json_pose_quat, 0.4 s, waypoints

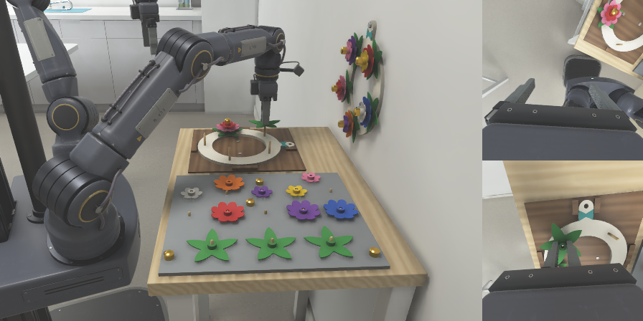R 575 58 68, 0 0 -100, -31 -95 0, 16. L 299 279 251, 0 0 -100, 0 -100 0, 110. Base. Camera 127 -875 473, 33 82 -47, 93 -37 1
{"right": {"position": [0.575, 0.058, 0.068], "rotation": [0.000, -0.987, 0.158, -0.001], "gripper": 0.016}, "left": {"position": [0.299, 0.279, 0.251], "rotation": [0.001, 1.000, 0.000, -0.001], "gripper": 0.110}, "base": [0.000, 0.000, 0.000]}

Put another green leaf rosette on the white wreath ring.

{"right": {"position": [0.575, 0.058, 0.037]}, "left": {"rotation": [0.000, 1.000, 0.000, -0.001]}}
